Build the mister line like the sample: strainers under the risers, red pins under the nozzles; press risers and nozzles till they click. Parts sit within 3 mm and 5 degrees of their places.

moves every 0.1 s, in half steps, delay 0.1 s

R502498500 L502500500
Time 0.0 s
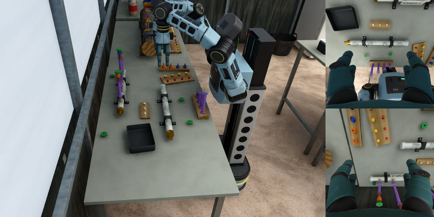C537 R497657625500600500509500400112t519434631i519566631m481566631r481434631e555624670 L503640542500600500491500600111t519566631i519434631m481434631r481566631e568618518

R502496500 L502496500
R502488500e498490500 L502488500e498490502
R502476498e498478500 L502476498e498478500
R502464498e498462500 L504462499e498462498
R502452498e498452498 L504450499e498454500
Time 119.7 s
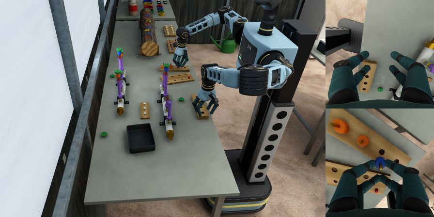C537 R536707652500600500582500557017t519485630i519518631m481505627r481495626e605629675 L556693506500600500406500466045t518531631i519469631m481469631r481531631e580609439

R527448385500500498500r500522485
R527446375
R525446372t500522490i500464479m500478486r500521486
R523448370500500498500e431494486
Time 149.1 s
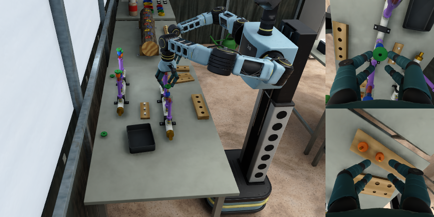C537 R522706657501600500582500557037t519474631i519527631m481526631r481473631e594630673 L510671531500600500406500466029t519523631i519478631m481481630r481520631e559609473

R502536500e486500498 L502520498
R502528498t500506500i500494500m500494500r500506500e487498496 L502522498
R502516498t500512500i500488500m500488500r500512500 L502520498
R502508498t500504500i500496500m500496500r500504500 L502516498i500501500
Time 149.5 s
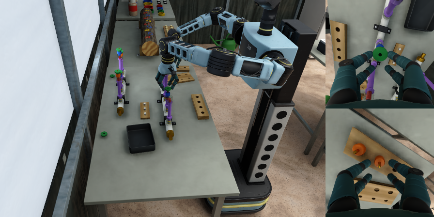C537 R522713657501600500582500557035t519475631i519526631m481525631r481474631e592630672 L510674531500600500406500466029t519523631i519478631m481481630r481520631e559610473

Rt500511496i500482494m500483494r500517494 L502510498t500499500
Rt500523489i500465481m500466481r500535481 L502506498t500501500i500499500m500499500r500501500
Rt500533480i500453464m500455465r500545465 Lt500504500i500497500m500496500r500504500
Rt500534478i500453460m500465469r500535469 Lt500506500i500495500m500494500r500506500
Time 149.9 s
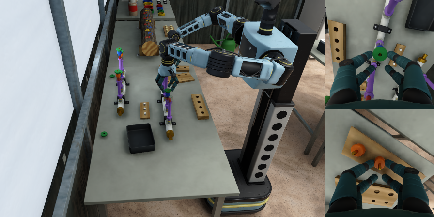C537 R522714657501600500582500557018t519483630i519517630m481506626r481494626e592630672 L510676531500600500406500466029t519524631i519478632m481480630r481520631e559611473

R502492498t500533480i500453462m500467472r500533472 L505490497t500507500i500492500m500490500r500510500
R502486498t500531481i500454463m500468473r500532473 L505480495500498500500
R502478498t499531482i500454464m500468474r500532474 L504464489t500502500
R503474496t499530483i500455465m500469475r500531475 L506452479500496500500
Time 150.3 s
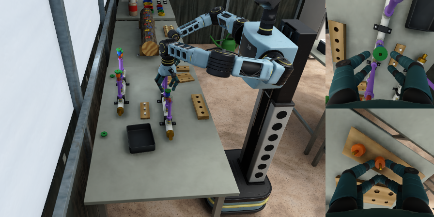C537 R522713657501600500582500557016t519484629i519517630m481505626r481495626e592630672 L510675531500600500406500466044t519531631i519470632m481471631r481529631e559610472

R501470486 L507440461500494500500m500498501
R497468471 L508436443500492500500
R493458446i500455467m500470476r500530476 L506438424500492500500e527470454
R490448421t501529484 L502448411500492500500
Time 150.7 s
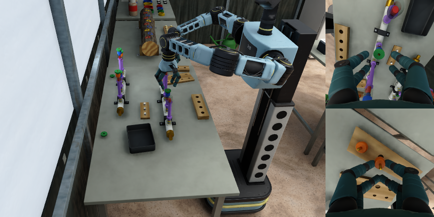C537 R522709655500600500582500557016t518484629i519517630m481505626r481495626e593630672 L510667526500600500407500463045t519531631i519469631m481469631r481531631e561607468

R487438400502500498500i500456467 L499460402500492500500
R484432387 L496472398500492500500
R483428379501500496500 L491486395500492500500
R484426377501498496500e431474465 L489500394500492500500
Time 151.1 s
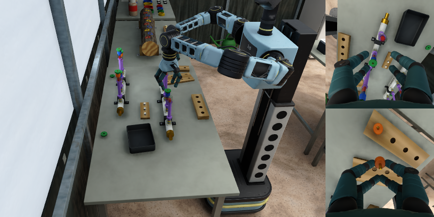C537 R520700640501600501582499557016t519484629i519517630m481505626r481495626e588628671 L510659510499600500409500459045t519531631i519469631m481468631r481531631e567604458

R484428375e426468458 L486514396498492500500
R484428375500500498500 L486526398498492500500
R484430375500500498500 L487538400498492500500
R484432375501500496500 L487546404500492500500
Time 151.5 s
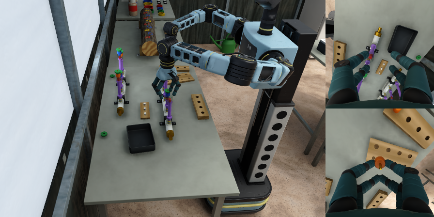C537 R516686617503600502582497557016t519484629i519517630m481505626r481495626e573622662 L507661491500600500411500454045t519531631i519469631m481468631r481531631e572607448

R484432373 L490556411500492500500
R484436373 L491564415500492500500
R484440375500500498500 L494570422500490500500
R484446383 L495574426498490500500
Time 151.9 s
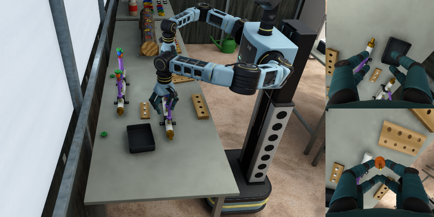C537 R513676598504600503582495557016t519484629i519517630m481505626r481495626e563619653 L505670477500600500413500450045t519531631i519469631m481468631r481531631e575611444

R488458396500500498500 L498578435500492502500
R490468411e459478424 L499578439500492502500
R492484430 L501572451500494502500
R493494446500500500500 L501562462498494502500
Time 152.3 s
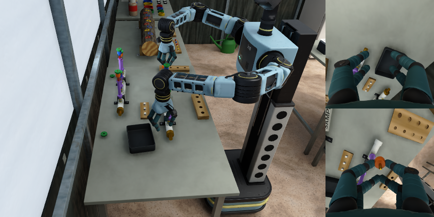C537 R511668580506600503582493557016t519484629i519517630m481505626r481495626e554615639 L504683465500600501416500446045t519531631i519469631m481468631r481531631e576617440

R498504467 L501548474
R499510484 L503534484500496500500
L503518492500498500500
hold
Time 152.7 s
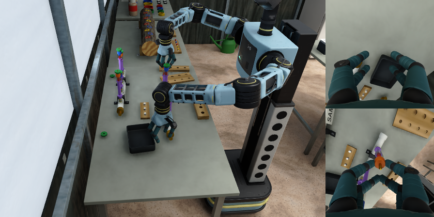C537 R510668572506600504582493557016t519484629i519517630m481505626r481495626e551614633 L504692459500600500418500443045t519531631i519469631m481468631r481531631e577621439

L502500500
hold
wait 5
R504500503 L503498505
Rt499528485i500455466m500470477r500530477
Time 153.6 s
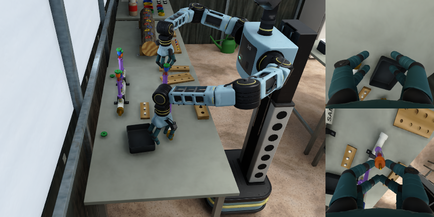C537 R509669572506600504582493557016t519484629i519517630m481505626r481495626e551614633 L504693459500600500418500443045t519531631i519469631m481468631r481531631e577621439

hold
L502498502
hold
hold
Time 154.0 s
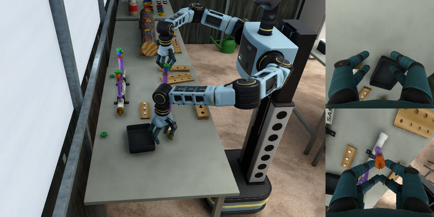C537 R510669572506600504582493557016t518484629i519517630m481504626r481495626e551614633 L504693459500600500418500443045t519531631i519469631m481468631r481531631e577621439

R503504505i500456467m500471477r500529477
R503510505498500502500
R503518505
R502522502t500527486i500457468m500471478r500529478
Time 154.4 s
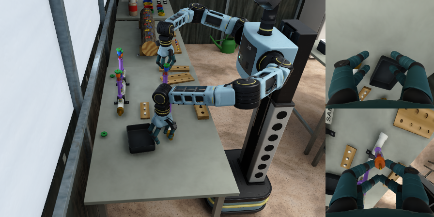C537 R510671572505600503582494557016t518484629i519517630m481504626r481495626e551615634 L504693459500600500418500443045t519531631i519469631m481468631r481531631e577621439

R502522502
R502520502
R504526501
R504532503
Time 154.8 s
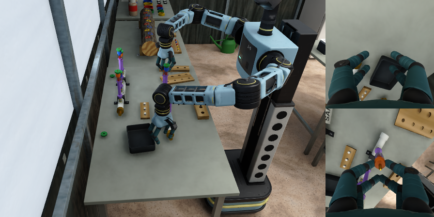C537 R510673572505600503582495557016t518484629i519517630m481505626r481495626e551616634 L504693459500600500418500443045t519531631i519469631m481468631r481531631e577621439

R504538503
R504538503t500528485i500457470
hold
R504536503t500529484i500457468m500470476r500530476
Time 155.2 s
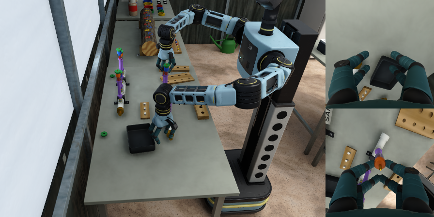C537 R510674572503600503582496557016t518484629i519517630m481505626r481495626e551617634 L505693459500600500418500443045t519531631i519469631m481468631r481531631e576621439

Rt500531483i500455466m500468474r500532474
Rt500531482i500454464m500467472r500533472
Rt500532481i500452462m500466470r500534470
Ri500452461m500466469r500535469
Rt500532480i500451460r500535468
Rm500465468
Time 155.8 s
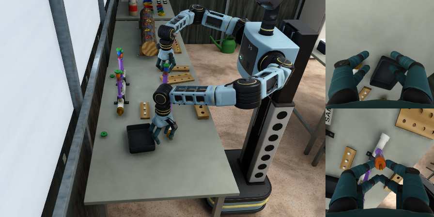C537 R509675572503600504582495557016t518485628i519517630m481504626r481495626e551617633 L505693459500600500418500443045t519531631i519469631m481468631r481531631e576622440

R504526503
R504510503t500533480i500451458m500464467r500536467
R504498503t500534479i500450457m500464466r500536466
R504494503
R504492503
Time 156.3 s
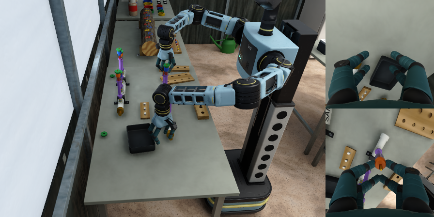C537 R509674572504600504582494557016t518485628i519517630m481504626r481495626e551617633 L504694459500600500418500443045t519531631i519469631m481468631r481531631e576622439

hold
Rt501533479i500451458m500465467r500535467
Rt501532480i500451460m500466469r500535469
hold
Rt500532481i500452461m500467470r500534470
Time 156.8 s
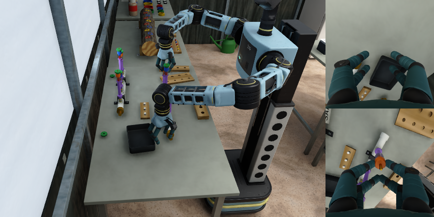C537 R509674572505600502582494557016t519485628i519517630m481504626r481495626e551617634 L504693459500600500418500443045t519531631i519469631m481468631r481531631e577621439

hold
Rt500531481i500453462m500467471r500533471
Rt500526487i500459473m500472479r500528479
R504498501t500511496i500482493m500488493r500512493
Rt500499500i500501500m500501500r500499500
R504500501t500497500i500503500m500503500r500497500
R504500503t500496500i500504500m500504500r500496500
R499488504498504500500t500491501i500508500m500514503r500487503
R496472509498510500500t500490502i500506500m500516504r500485504
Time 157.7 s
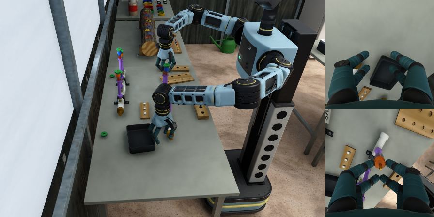C537 R510674572505600502582494557023t519481629i519520631m481508627r481492627e551617634 L504693459500600500418500443045t519531631i519469631m481468631r481531631e577621439

R488454522496516499500t500494501m500514503r500486503
R483444540496522499500t500499501m500509502r500491502
R479450561494526499500m500505501
R475466583494530499500m500503501r500497501
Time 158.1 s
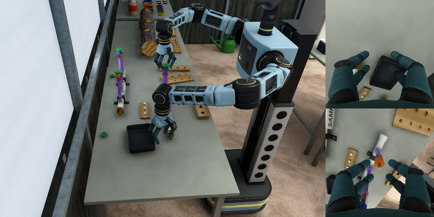C537 R508668575506600500586495551037t519473631i519526631m481523630r481477630e552615636 L504693459500600500418500443045t519531631i519469631m481468631r481531631e577621439

R475494603492534499500
R478518620492538499500
R485540627492540499500m500501500
R493554631492540499500e551524568
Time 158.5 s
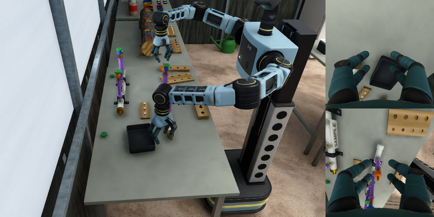C537 R503666594506600494595496531037t519474631i519526631m481526631r481474631e560617648 L504693459500600500418500443045t519531631i519469631m481468631r481531631e577621439

R499564628492540501500 Le495496505
R506566627492542501500
R510568624491542503500
R514568624491542503500
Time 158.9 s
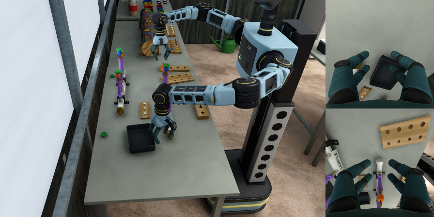C537 R502675612504599488599497511037t519474631i519526631m481526631r481474631e567620657 L504693459500600500418500443045t519531631i519469631m481468631r481531631e577621439

R516568623491542503500
R516568623491542503500
R515564619493540503500
R514562612495536505500
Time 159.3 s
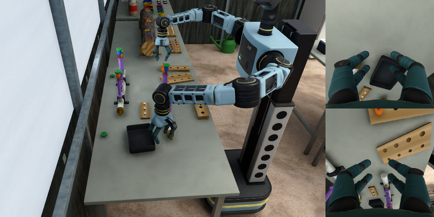C537 R504687633499598481599498486037t519474631i519526631m481527631r481474631e578626665 L504693460500600500418500443045t519531631i519469631m481468631r481531631e576621439

R513556598495532505500
R510552581495528503500
R505544560497524504500
R503536541498518502500
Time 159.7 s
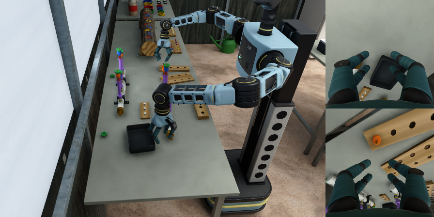C537 R505697651493597478594499467037t519474631i519526631m481527631r481474631e584629669 L504693460500600500418500443045t519531631i519469631m481468631r481531631e576621439

R502528525500512502500
R502520513500508502500
R503512505
hold
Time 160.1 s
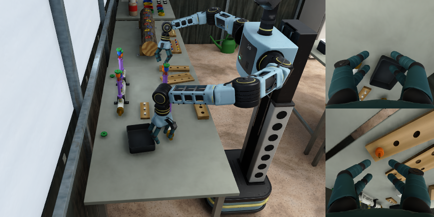C537 R505703656491597478591499459037t519474631i519526631m481527631r481474631e585630669 L504693460500600500418500443045t519531631i519469631m481468631r481531631e576621439

hold
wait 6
R501498496
hold
hold
